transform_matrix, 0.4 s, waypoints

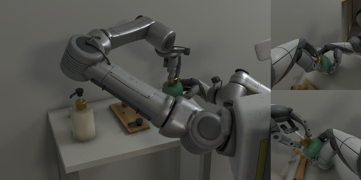R 512 295 78, -4 96 -26, 100 4 0, 70, tips 11 7 134, 25 93 135, 7 94 135, -11 95 131. L 509 293 146, 0 1 -100, -96 29 0, 29, tips 15 -30 134, 25 -74 135, 6 -76 135, -11 -46 61. Camera -927 378 952, 86 3 -51, 2 -100 -3
right matrix: -0.010 0.999 -0.041 0.512 0.261 0.042 0.964 0.295 0.965 -0.001 -0.261 0.078; gripper: 0.070; thumb: 0.011 0.007 0.134; index: 0.025 0.093 0.135; middle: 0.007 0.094 0.135; ring: -0.011 0.095 0.131
left matrix: -0.286 -0.958 -0.003 0.509 -0.958 0.286 0.006 0.293 -0.005 0.005 -1.000 0.146; gripper: 0.029; thumb: 0.015 -0.030 0.134; index: 0.025 -0.074 0.135; middle: 0.006 -0.076 0.135; ring: -0.011 -0.046 0.061

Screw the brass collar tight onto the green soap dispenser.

right matrix: -0.013 0.999 -0.047 0.512 0.259 0.049 0.965 0.295 0.966 0.000 -0.260 0.078; gripper: 0.056; thumb: 0.007 0.038 0.130; index: 0.024 0.077 0.134; middle: 0.006 0.085 0.134; ring: -0.010 0.090 0.131
left matrix: -0.474 -0.880 -0.001 0.509 -0.880 0.474 0.003 0.294 -0.002 0.002 -1.000 0.145; gripper: 0.013; thumb: 0.015 -0.045 0.130; index: 0.024 -0.064 0.133; middle: 0.006 -0.069 0.133
